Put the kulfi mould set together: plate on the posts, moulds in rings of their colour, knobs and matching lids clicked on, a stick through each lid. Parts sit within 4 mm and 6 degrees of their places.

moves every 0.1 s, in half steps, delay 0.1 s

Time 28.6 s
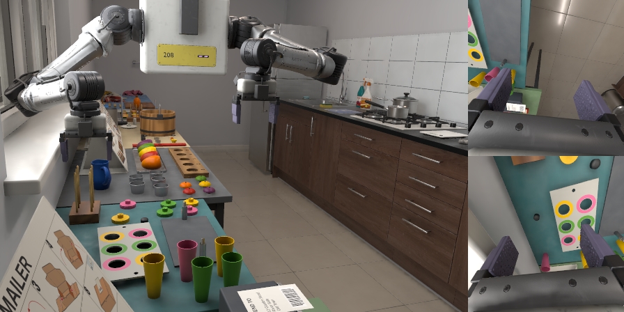C514 R409567492500600500596500529094e348533545 L516542513500600500596500529094e575503569

hold
R500496500 L500496500
R500488500e500488500 L500488500e500488500
R500474500e500474500 L500474500e500474500
R499462498e500462500 L500462500e500462500
R500452500e499456498 L500452500e500456500
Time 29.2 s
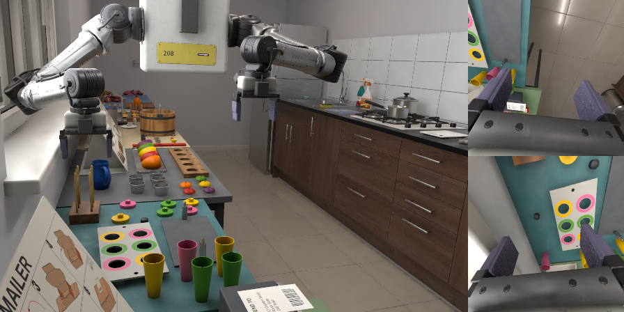C514 R409563492500600500596500529094e348529545 L516538513500600500596500529094e575498569

R500446500e499454498 L500446500e499452498
R500450500e499454498 L500450500e500454500
R500458500e500458500 L500456500e500456500
R500460500e500458500 L500460500e500458500
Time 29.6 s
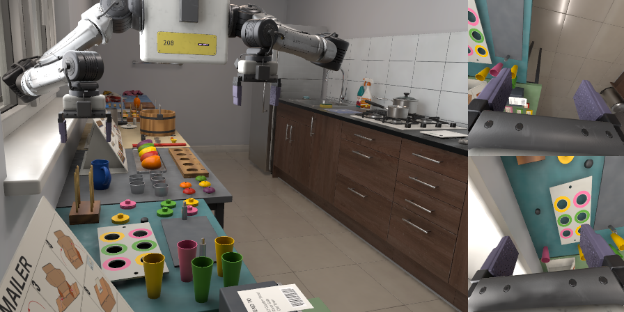C514 R409553492500600500596500529094e348520545 L516528513500600500596500529094e575489569

R500456500e500458500 L500458500e500456500
R500458500e500458500 L500460500e500458500
R500458500e500458500 L500458500e500458500
R500460500e500458500 L500458500e500458500
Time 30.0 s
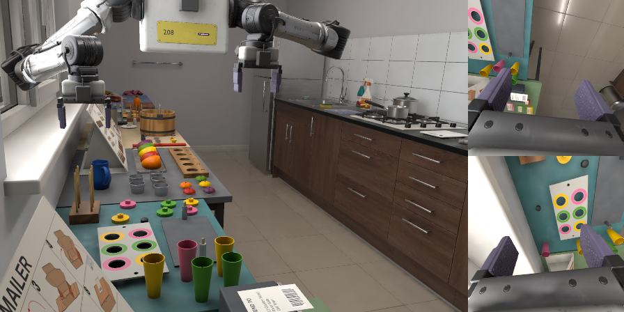C514 R409544492500600500596500529094e348511545 L516519513500600500596500529094e575480569

R500458500e500458500 L500456500e500458500
R500458500e500458500 L500458500e500458500
R500460500e500458500 L500460500e500460500
R500462500e500460500 L500462500e500460500
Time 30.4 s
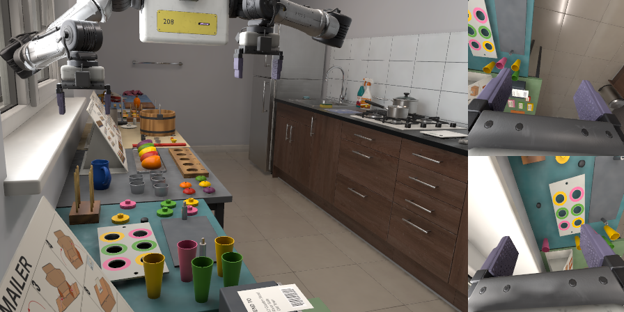C514 R409535492500600500596500529094e348502545 L516511513500600500596500529094e575471569

R500462500e500460500 L500462500e500460500
R500460500e501460502 L500460500e500460500
R500464500e501460502 L500464500e498462501
R500476500e501466504 L500476500e498468501
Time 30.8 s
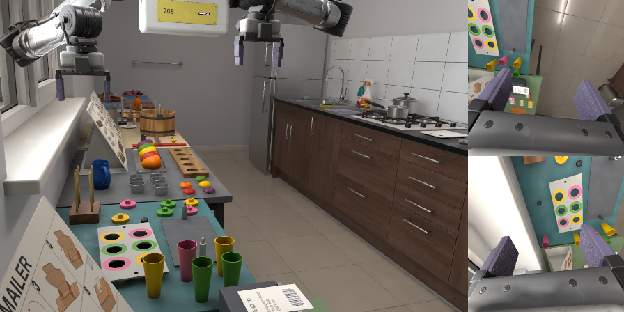C514 R409527492500600500596500529094e348494545 L516502513500600500596500529094e575463569

R500488500 L500490500
hold
R501500502
hold
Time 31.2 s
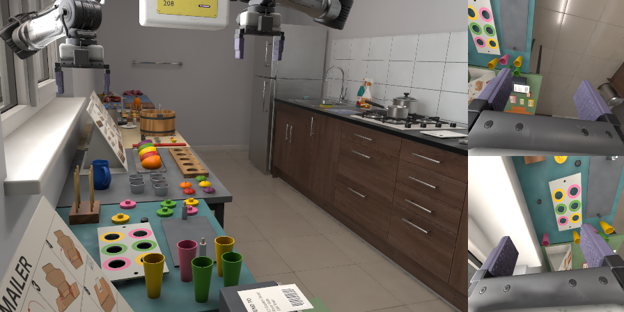C514 R409525492500600500596500529094e348492545 L516501513500600500596500529094e575461569

hold
L500498500
R503502501
R507512508
R514528519501498497500e509522516
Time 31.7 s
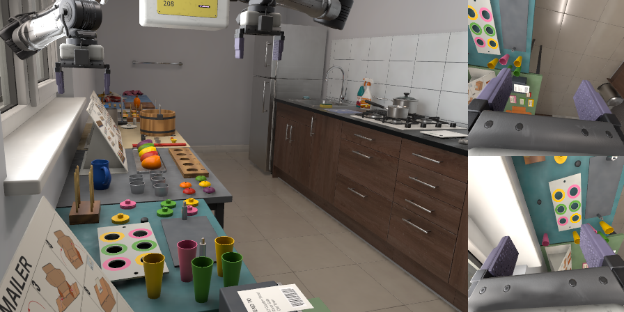C514 R409525492500600500596500529094e349492546 L516500513500600500596500529094e575461569

R522544531501498496500e514538529
R530558541500498494500e519548540
R536566554500500494500e521554552
R538574566502500493500e525560564
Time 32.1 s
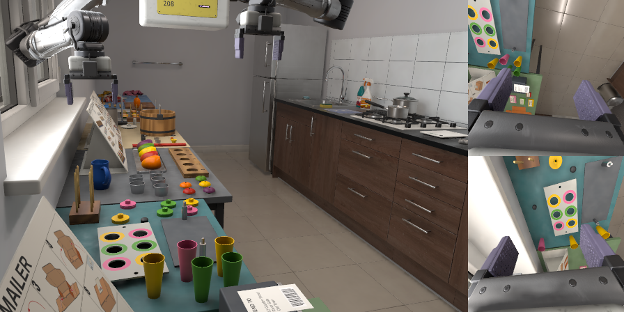C514 R414535499503600500595497530094e352501553 L516500513500600500596500529094e575461569

R539580576501502491500e527564577
R538582585501504491500e527564590
R536578592501506491500e528558600
R531574597503508491500e528552609
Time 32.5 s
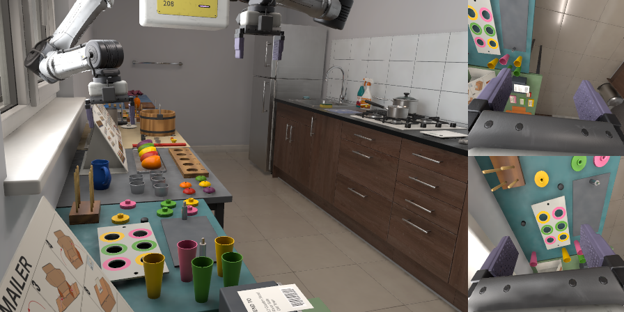C514 R422551515509600502596491528094e358514571 L516500513500600500596500529094e575461569

R525566599504510492500e528544615
R519560599503510495500e527536617
R515552594501512496500e526524614
R509542587501512497500e523514606
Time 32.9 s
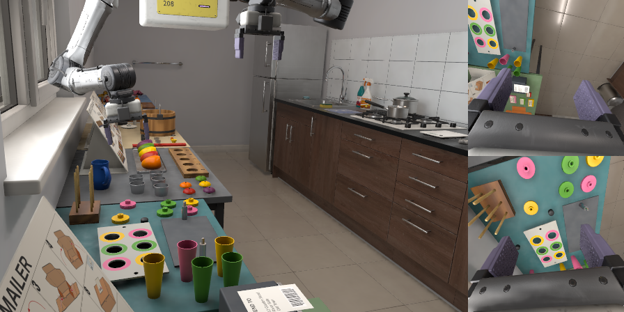C514 R427565536514599503597485521094e363522595 L516500513500600500596500529094e575461569

R504534578504512499500e522508596
R500528567502510499500e520502582
R498520553502508499500e514498565
R498512539501506502500e510498545
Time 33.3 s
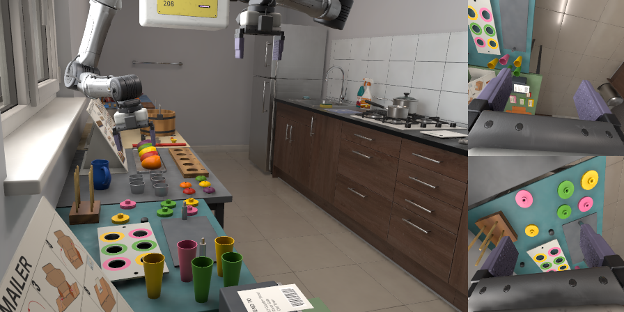C514 R427572551516599503598484513094e367522612 L516500513500600500596500529094e575461569

R498506520e506500525
R500502506
hold
R502500499
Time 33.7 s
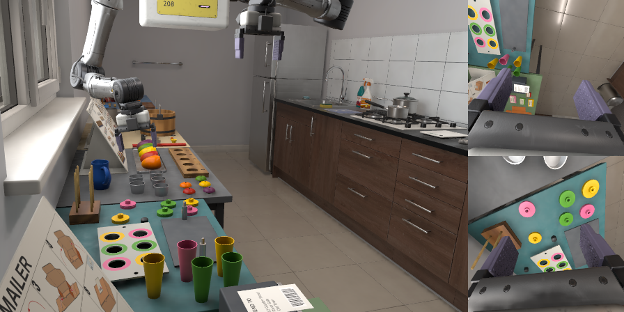C514 R427573555515599503598485511094e367522616 L516500513500600500596500529094e575461569

hold
L501504502500502500468
L504518518504508501500
L510536537509516501500
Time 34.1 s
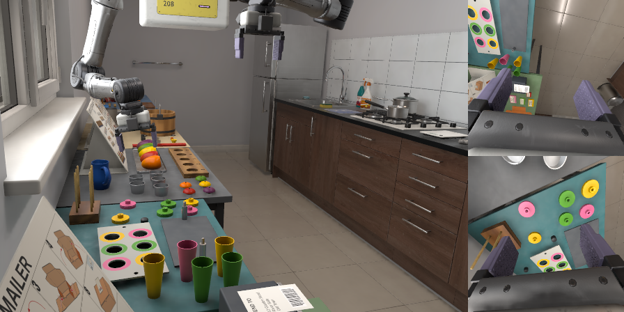C514 R427573555515599503598485511094e368522616 L516501514500600500596500528094e576462570

L516558558511526503500
L518572570516534503500
L521580577517536501500
L521580579517538501500
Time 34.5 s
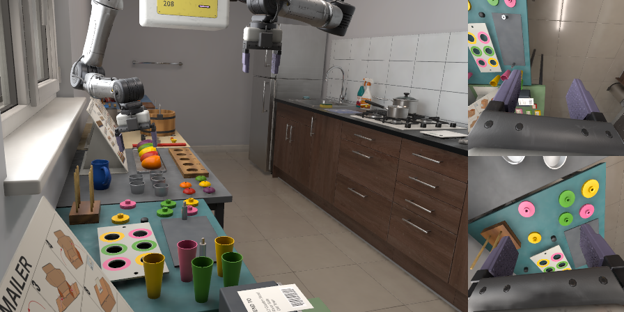C514 R427573555515599503598485511094e368522616 L519513526499600510600500508062e580468578

L521580579516538499500
L521580579518538498500
L523580579518536496500
L525578578518536496500e510518530
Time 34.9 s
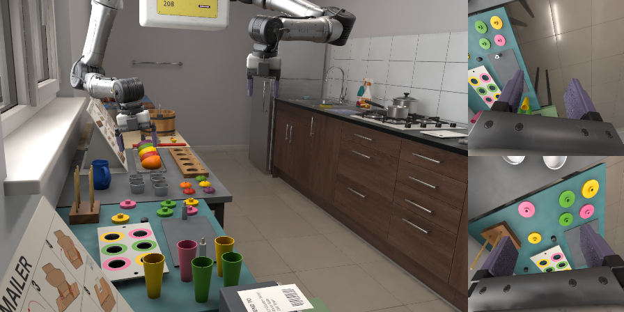C514 R427573555515599503598485511094e368522616 L523530542504598521598500481062e583474586

L523578579517536495500
L524578576517536493500
L522580577517538493500
L524578576514538491500
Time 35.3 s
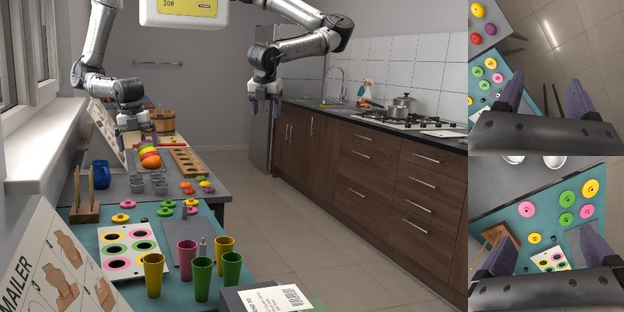C514 R427573555515599503598485511094e368522616 L528546559515594530590500457062e584478591

L524578576514536491500
L524578576513536489500
L524578574513536489500
L526578574513538488500e484530509
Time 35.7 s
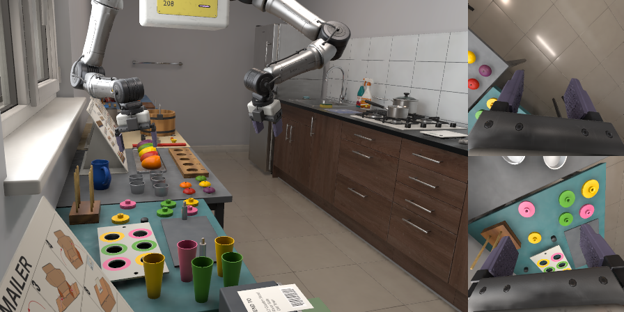C514 R427573555515599503598485511094e368522616 L533563574530589534575500434062e582485596

L526578574512538486500e481532506
L525574572510536486500e478534509
L519562561507530489500
L515546546506522492500
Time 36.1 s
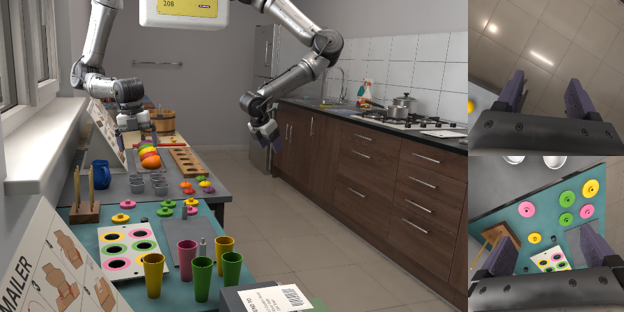C514 R427573555515599503598485511094e368522616 L538579589546583531556500417062e578492598

L509526522503512495500
L502510508
R500500500
L500500500500500500500
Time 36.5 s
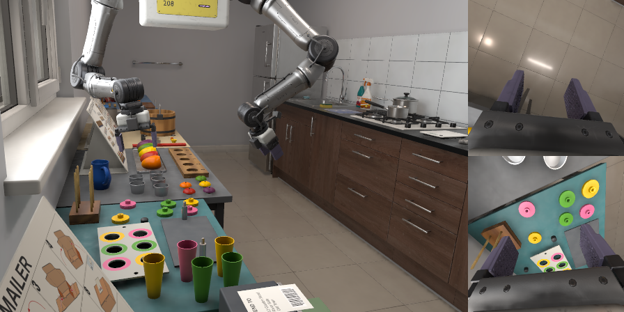C514 R427573555515599503598485511094e368522616 L540583594551581529549500413062e576494598

hold
B501500497
B503500490
B505500483
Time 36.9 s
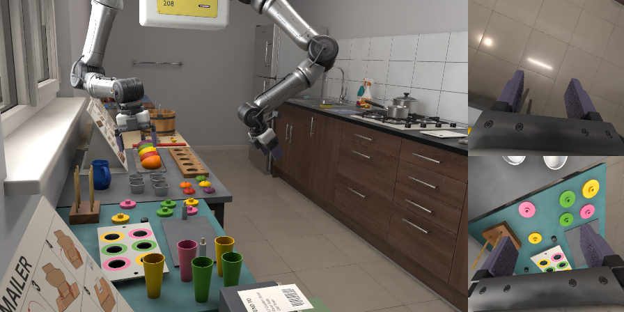C514 R427573555515599503598485510094e368522616 L540583593552581528548500412062e576494597

B506500476
B508500469
B511501461
B513501455
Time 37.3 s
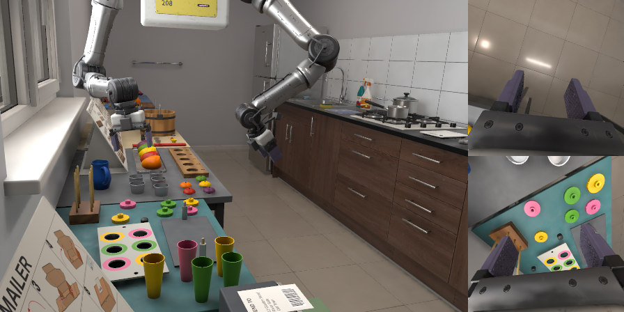C514 R422573555515599502599485501094e368522620 L537584582554581524540500409062e574494583

B515501449
B517502444
B519503438
B521504433
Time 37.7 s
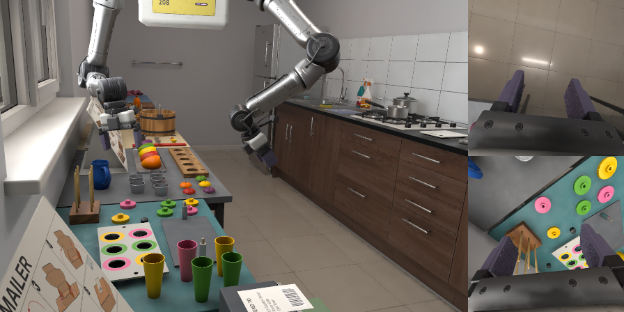C514 R413573554515599499598485486094e370522627 L532583563557581515525500403062e568494558

B523506428
B524508424
B526510420
B527512417
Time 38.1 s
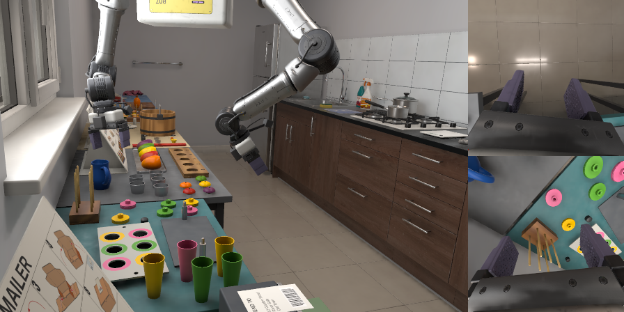C514 R404573555515599496592485465094e378522636 L522583538559581502504500400062e556494525

B528514415
B527516413
B526518412
B526520411
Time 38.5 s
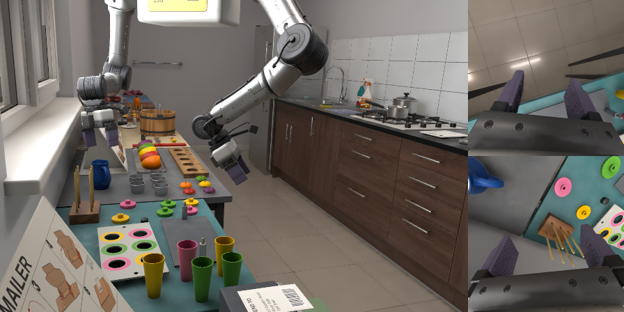C514 R396573557513599492581485443094e391522642 L507583512558581488479500402062e537494491

B525521411
B523523411
B521524412
B519525414
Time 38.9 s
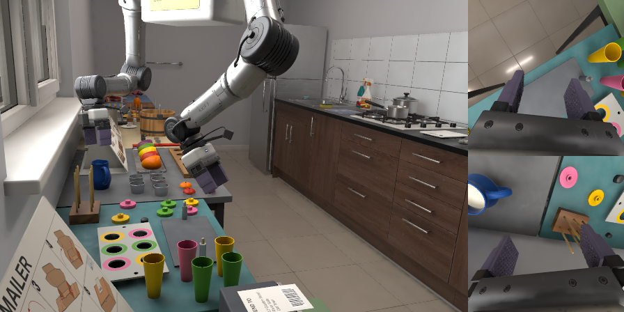C514 R393573563511599489564485425094e410522646 L488584491553581474455500411062e512494463

B517525417
B515524419
B512523422
B509522426
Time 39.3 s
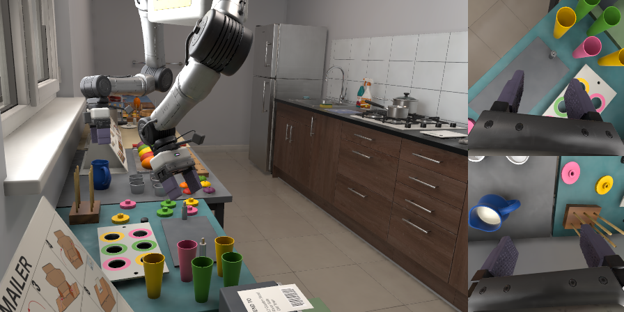C514 R394573569508599487545485412094e430522646 L470583477545581462436500424062e487494444

B508521431
B507520436
B505518441
B503516446
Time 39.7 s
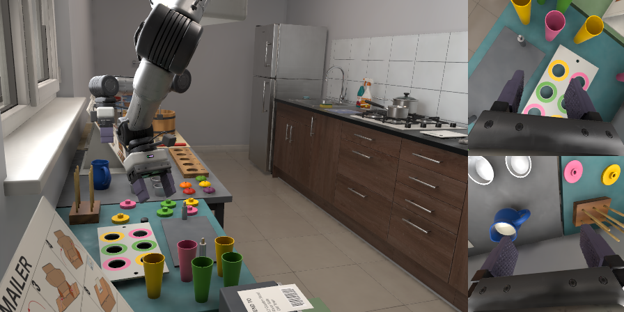C514 R397573574506599486527485405094e447522644 L455583470537581454422500437062e465494435

L501500502 B502513452
B502511459
B501509466
B500508473
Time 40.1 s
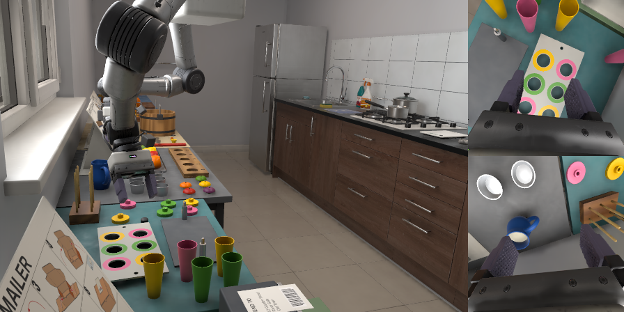C514 R401573579504599485515485402094e459522642 L445583468531581450415500447062e451494432

B500506480
B500504487
hold
hold
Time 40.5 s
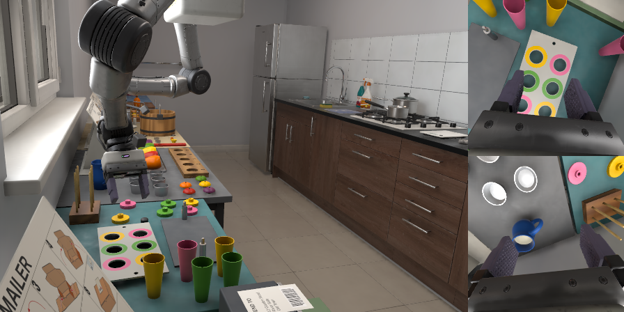C514 R403573580503599485511485402094e463522640 L442583468529581449413500451062e447494431

hold
hold
hold
L500518500497504499500
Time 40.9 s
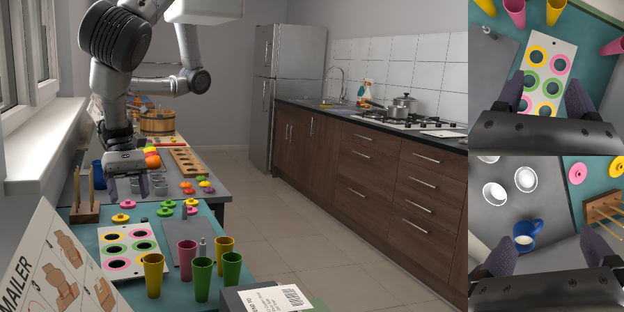C514 R403573580503599485511485402094e463522640 L442583468529581449413500451062e447494431

L497540499495510497500
L496564501495516497500
L496574501493518498500
L496570501493516498500
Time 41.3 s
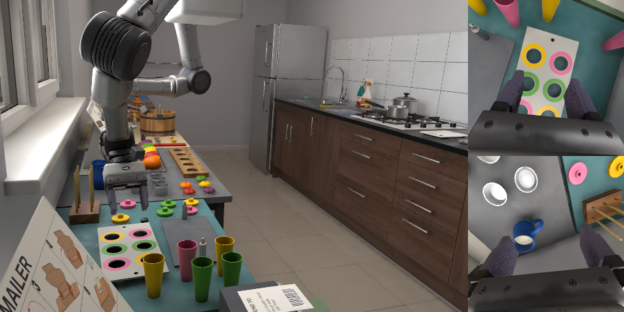C514 R403573580503599485511485402094e463522640 L442595468525578443409500459062e445500439

L498552501495514497500
L498528501
hold
hold
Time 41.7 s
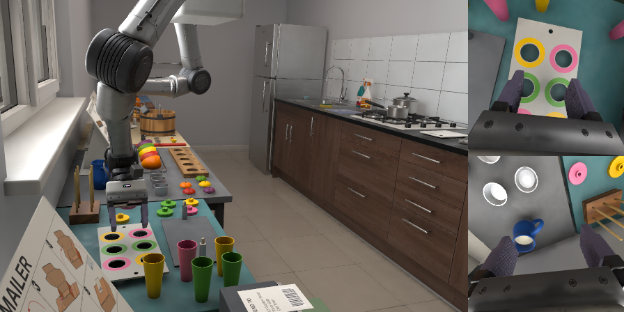C514 R403573580503599485511485402094e463522640 L441602468523577440406500465062e445504445

hold
L500532500
L499564498500500500490
L501572502e502534552
L501554502
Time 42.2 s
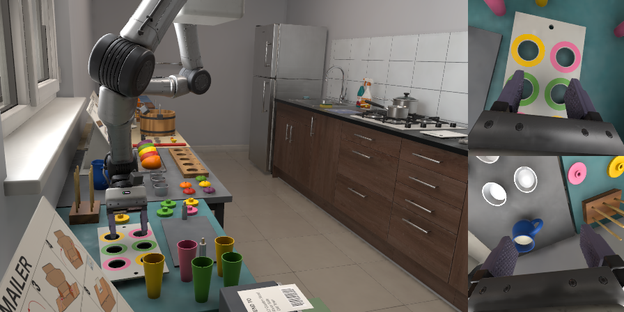C514 R403573580503599485511485402094e463522640 L441610468523576440406500465062e445509451

L498528501
L500510500
hold
L499500498500500500476
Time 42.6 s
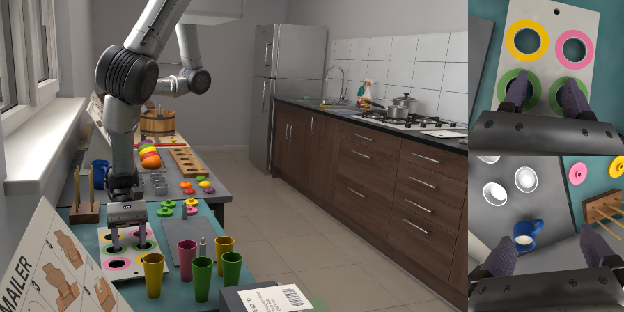C514 R403573580503599485511485402094e463522640 L441616468523577440406500465052e446511455

hold
hold
hold
L501496502
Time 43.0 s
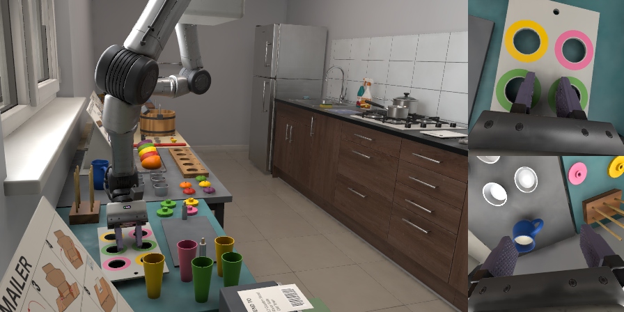C514 R403573580503599485511485402094e463522640 L441616468523577440406500465033e446511455

L507478508500502500494
L514460519
L523454547500502500500
L528458581500502500500
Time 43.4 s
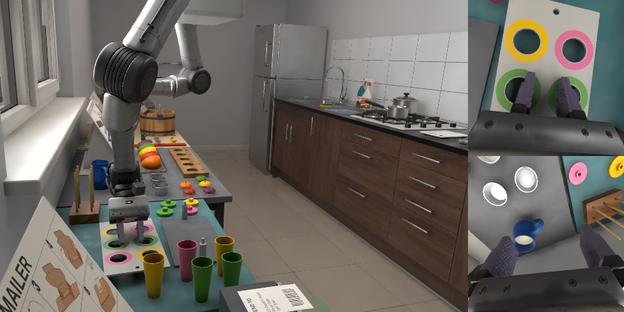C514 R403573580503599485511485402094e463522640 L443610470522577440406500466033e446509451

L533466603500504500500
L542472598500504500500e497520543
L566476569500504500500e509520529
L587478542500504500500
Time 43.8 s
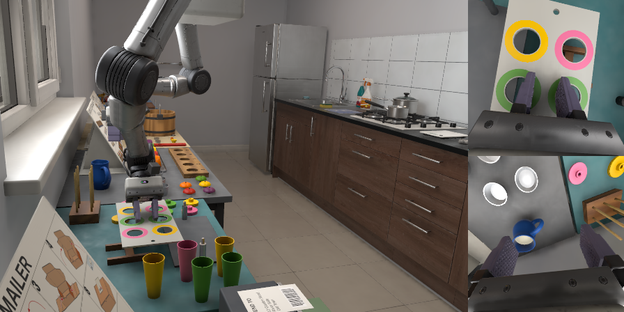C514 R403573580503599485511485402094e463522640 L451603490520577439405500468033e446513458

L604482511499504498500
L606488491
L588498487500502500500
L565504494500502500500
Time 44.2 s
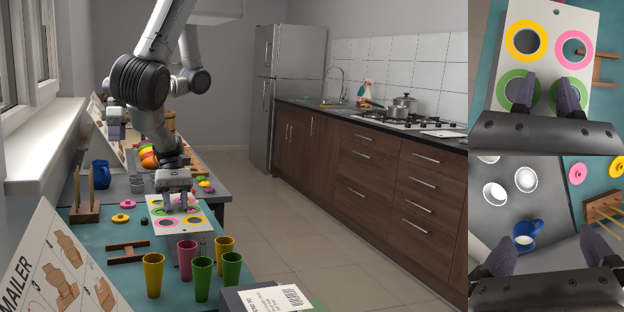C514 R403573580503599485511485402094e463522640 L471600492519577439405500470033e455515455

L534506500
L513502500
hold
hold
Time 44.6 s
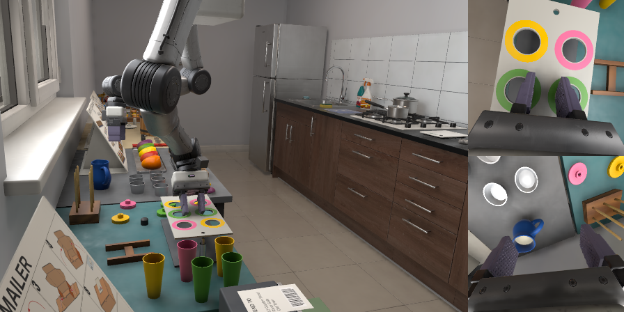C514 R403573580503599485511485402094e463522640 L478601491519577439404500471033e458516455

L498506501
L497514499499500498500
L500518500
L500516500
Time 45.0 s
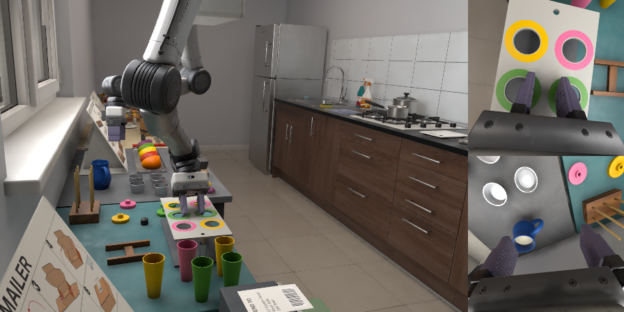C514 R403573580503599485511485402094e463522640 L477603491519576438404501471033e458517457

L500514500e495504512
L500514500
L500512500
L501510502
